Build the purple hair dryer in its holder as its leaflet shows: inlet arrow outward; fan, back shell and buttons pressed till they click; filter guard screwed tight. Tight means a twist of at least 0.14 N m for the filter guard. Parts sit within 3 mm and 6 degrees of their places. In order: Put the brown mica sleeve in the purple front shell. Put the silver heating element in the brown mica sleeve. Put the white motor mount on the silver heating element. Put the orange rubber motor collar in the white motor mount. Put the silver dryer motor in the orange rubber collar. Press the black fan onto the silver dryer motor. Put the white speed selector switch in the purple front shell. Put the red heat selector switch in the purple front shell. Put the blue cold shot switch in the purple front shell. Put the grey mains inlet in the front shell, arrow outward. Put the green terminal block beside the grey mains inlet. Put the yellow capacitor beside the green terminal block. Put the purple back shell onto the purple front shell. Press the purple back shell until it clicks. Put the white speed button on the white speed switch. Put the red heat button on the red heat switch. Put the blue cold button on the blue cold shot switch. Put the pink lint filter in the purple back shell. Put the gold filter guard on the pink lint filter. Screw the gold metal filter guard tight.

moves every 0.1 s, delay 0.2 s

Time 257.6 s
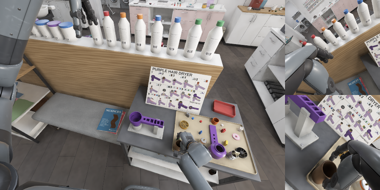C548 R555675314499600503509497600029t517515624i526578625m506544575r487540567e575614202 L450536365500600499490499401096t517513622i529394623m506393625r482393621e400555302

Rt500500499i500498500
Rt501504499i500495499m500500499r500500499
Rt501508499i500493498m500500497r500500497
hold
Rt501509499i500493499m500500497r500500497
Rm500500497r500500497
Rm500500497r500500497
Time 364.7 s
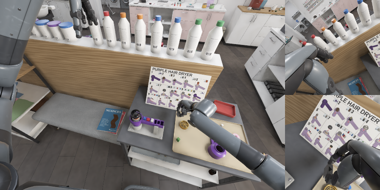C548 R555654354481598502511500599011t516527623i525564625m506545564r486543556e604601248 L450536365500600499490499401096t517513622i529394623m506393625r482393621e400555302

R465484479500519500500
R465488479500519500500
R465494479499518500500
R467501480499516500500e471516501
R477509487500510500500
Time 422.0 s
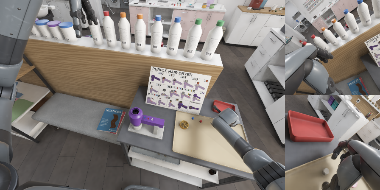C548 R642684351503600503596497529031t517511614i527575609m506544575r487541567e597602260 L450536365500600499490499401096t517513622i529394623m506393625r482393621e400554302

R500502499t500510498i499495500
R500502499i500499500
R500502499t500501499i500498499m500500499r500500499
R499502500t500497500i500498500m500501500r500499500
R500502500t500502500
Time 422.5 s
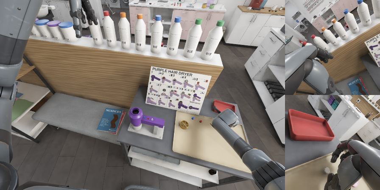C548 R642685350503600503596497529014t517524608i526567609m506544575r487541567e596603260 L450536365500600499490499401096t517513622i529394623m506393625r482393621e400554302

R500505500r500500501
R500508500t500504500
R499510501t500501499i500499499m500499500
R500511501t500502499i499495499m500499497r500500497
R500508500t500504500i500495500m500499500r500500499
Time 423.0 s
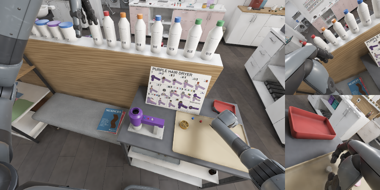C548 R642688350503600503596497529012t517526608i526565609m506544575r487540567e595603261 L450536365500600499490499401096t517513622i529394623m506393625r482393621e400554302

R500504499i500496501m500500501r500500501
Rt500504501i500496501
R500500500t500503500i500495500r500500501
Rt500499500i500499500
Rt501501499i500498498m500500499r500500499
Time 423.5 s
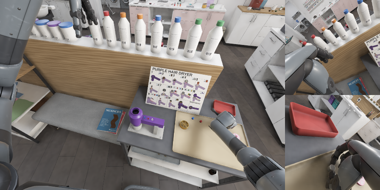C548 R642691351503600503596497529004t517530608i525558610m506544575r487540567e592603264 L450536365500600499490499401096t517513622i529394623m506393625r482393621e400554302

Rt501503498i500496497m500500497r500500497
hold
Rt500505498i499495498m500500497r500500497
Rm500500497r500500497
Rm500500497r500500497
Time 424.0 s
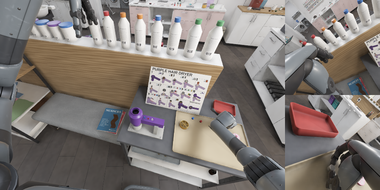C548 R642691351503600503596497529003t517530607i525557608m506544572r487540564e592603264 L450536365500600499490499401096t517513622i529394623m506393625r482393621e400554302

Rm500500497r500500497
R500499500
R500497500m500500497r500501497
R500494500
R500491499m500500497r500501498
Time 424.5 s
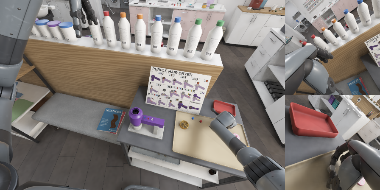C548 R642690351503600503596497529003t516531607i525556609m506544568r487541560e592603264 L450536365500600499490499401096t517513622i529394623m506393625r482393621e400554302

R500489499
R500488499t502505499m500501498r500501499
R500488500
R500491500
R500495500
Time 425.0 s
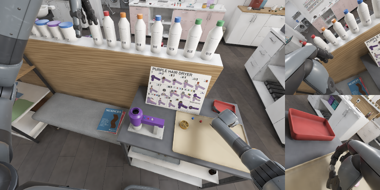C548 R642684351503600503596497529003t517531607i525557609m506545564r486542557e596603260 L450536365500600499490499401096t517513622i529394623m506393625r482393621e400554302

hold
hold
hold
R493488499500499500500
R484476499500497500500e513497482
R470473497500495499500e513498478
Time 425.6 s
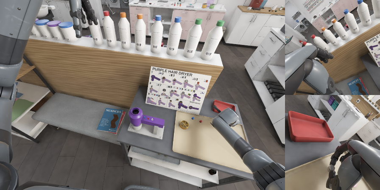C548 R641683350503600503596497529003t517531607i525557609m506545564r486542557e597603258 L450536365500600499490499401096t517513622i529394623m506393625r482393621e400554302

R458477496500493500500
R451481497500492500500
R449484498500491500500
R447487498500491500500
R447488497500492500500e497504493
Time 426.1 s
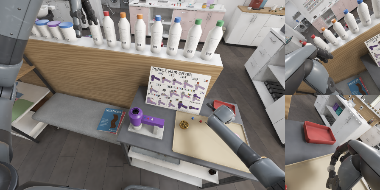C548 R622671350503600504591495540003t517531607i525557609m506545564r486542557e601604248 L450536365500600499490499401096t517513622i529394623m506393625r482393621e400554303

R448488497500492500500e497503497
R448487497500491500500
R448487497500491500500
R448487497500492500500
R448487498500492500500
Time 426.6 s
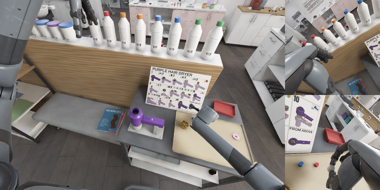C548 R596665348504600505585494553003t517531607i525557609m506545564r486542557e599606245 L450536365500600499490499401096t517513622i529394623m506393625r482393621e400555302

R448487498500492500500e490505508
R448487497499492500500
R448487497500491500500
R449488497500491500500
R448488497500492500500e484505513
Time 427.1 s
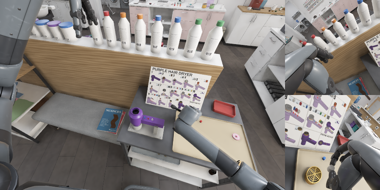C548 R568658346504600505576494565003t517531607i525557609m506545564r486542557e593610248 L450536365500600499490499401096t517513622i529394623m506393625r482393621e400554302

R448487497500492501500e482504516
R448486498500492500500e480504516
R448488498500491500500e478504516
R448491497500491500500e477503515
R453496497500493500500e477503513
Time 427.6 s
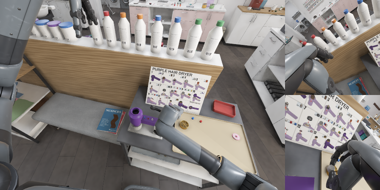C548 R537650345503600506563493577003t517531607i525557609m506545564r486542557e581613257 L450536365500600499490499401096t517513622i529394623m506393625r482393621e400555302

R460502498500494500500e480502511
R473509498500496501500
R486513499500498501500
R495510499
hold
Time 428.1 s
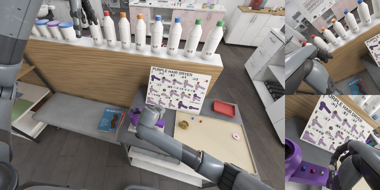C548 R518650344503600507555493583003t517531607i525557609m506545564r486542557e572614262 L450536365500600499490499401096t517513622i529394623m506393625r482393621e400554302

hold
R500500500
hold
R500501501
R501501501
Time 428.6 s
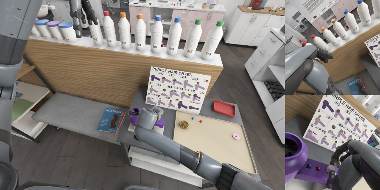C548 R516653344502600507554493584003t517531607i525557609m506545564r486542557e571614261 L450536365500600499490499401096t517513622i529394623m506393625r482393621e400554302

R501502500501500500500
R501503500
R501504500
R500504500
R500505500
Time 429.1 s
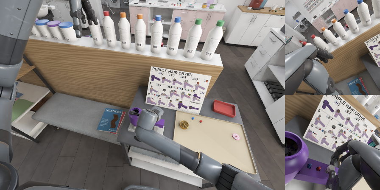C548 R516654344502600508554493584003t517531607i525557609m506545564r486542557e571614261 L450536365500600499490499401096t517513622i529394623m506393625r482393621e400554302

R500506500
hold
hold
R500500499
hold
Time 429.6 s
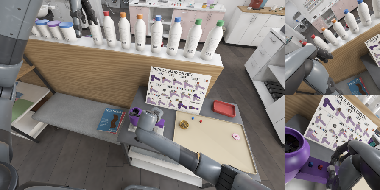C548 R516656344502600507554493584003t517531607i525557609m506545564r486542557e571614261 L450536365500600499490499401096t517513622i529394623m506393625r482393621e400554302

R500500500
hold
hold
R499500501
hold
R500500500
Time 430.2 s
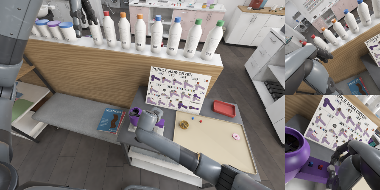C548 R516656344502600507554493584003t517531607i525557609m506545564r486542557e571614261 L450536365500600499490499401096t517513622i529394623m506393625r482393621e400554302

hold
hold
R500500500t501504498i500497499
R499500501t500502499i500499499
Rt500499500i500501500
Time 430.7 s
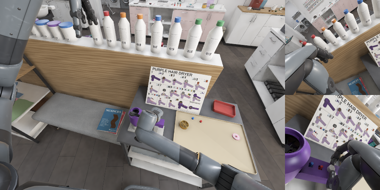C548 R516656344502600508554493584003t517531607i525557609m506545564r486542557e571614261 L450536365500600499490499401096t517513622i529394623m506393625r482393621e400554302

hold
R500499500t500498500i500502500
R500497500t500497500i500502500
R502487500t500496500i500503500
R506479501t500498500i500504500m500499503r500499502
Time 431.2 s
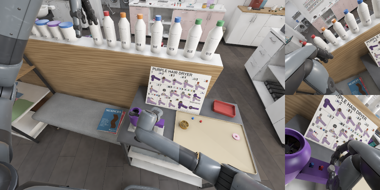C548 R516656344502600508554493584007t517529607i525559609m506545564r486542557e571614261 L450536365500600499490499401096t517513622i529394623m506393625r482393621e400554302

R522483503500501500500t500502500m500500506r500499505e516496499
R539493506500502500500t500502500i500503500m500500506r500498506e525495494
R548504507500503500500m500500506r500499506e528495489
R550512508499503500500m500499505r500499505
R549516508499503500500i500501500
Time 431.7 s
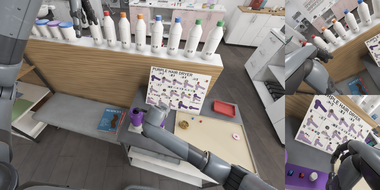C548 R527650346502600508556493583010t517528607i525564609m506544570r487541562e577613260 L450536365500600499490499401096t517513622i529394623m506393625r482393621e400554302

R548517507m500500502
R547518507500502500500t501500500e522492488
R548518507500503500500e520491491
R549518507499503500500e518492492
R549517507499503500500e516493493
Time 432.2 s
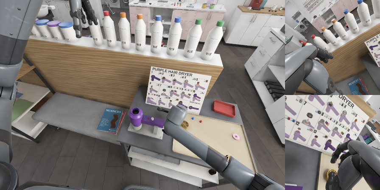C548 R554658350502600506560494580010t517528607i526565609m506544574r487540566e590610253 L450536365500600499490499401096t517513622i529394623m506393625r482393621e400555302

R548517508500503501500e514492494
R548518508500503500500e512492496
R548518507500503500500
R547518507500503500500
R547519507500503500500
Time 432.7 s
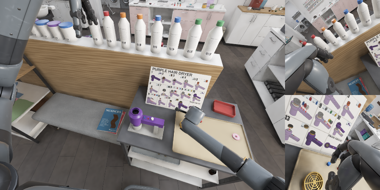C548 R580668354502600505564495577010t518528607i526565609m506544574r487540566e598605250 L450536365500600499490499401096t517513622i529394623m506393625r482393621e400554302

R545521507500502500500
R538523506500502500500
R529523505500502500500
R518521503
R509518501e495501507
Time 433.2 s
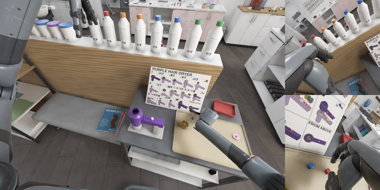C548 R604680358501600504568496573010t518528607i526565609m506544575r487540566e598604253 L450536365500600499490499401096t517513622i529394623m506393625r482393621e399554302

R503510500
R501503500
hold
hold
hold
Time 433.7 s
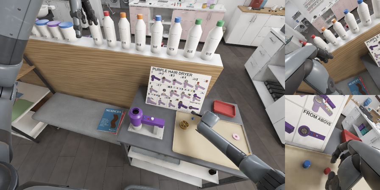C548 R607686359501600504568496573010t518528607i526565609m506544575r487540566e597604255 L450536365500600499490499401096t517513622i529394623m506393625r482393621e400555302

hold
R500502500
R500504500
R500506500
R500508499
R500509499
R499508500t500503500i500497500
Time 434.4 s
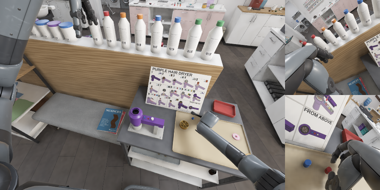C548 R607687359501600504568496573010t518528607i526565609m506544575r487540566e596605255 L450536365500600499490499401096t517513622i529394623m506393625r482393621e400555302

R500506500t500505500i500495500
R500503500i500495500
R500501500i500495500
Rt500497500i500499500
Rt500499499i500498498m500500499r500500499
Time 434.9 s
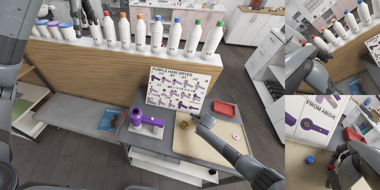C548 R607691358502600504568496573004t518532607i525561609m506544575r487540566e594606256 L450536365500600499490499401096t517513622i529394623m506393625r482393621e400555302

Rt501502498i500497497m500500497r500500497
Ri500497498
Rt500504499i500496499m500500497r500500497
R500500500m500500497r500500497
Rm500500497r500500497
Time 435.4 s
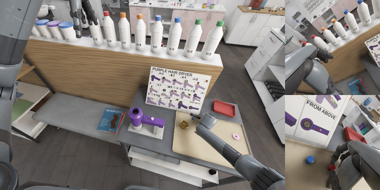C548 R607691359502600504568496573003t518531606i525558608m506544572r487540564e594606256 L450536365500600499490499401096t517513622i529394623m506393625r482393621e400555302

Rt501504499i500496498m500500497r500500497
Ri500496499m500500497r500500497
R500499500m500500497
R500497500
R500494500m500500497r500501499
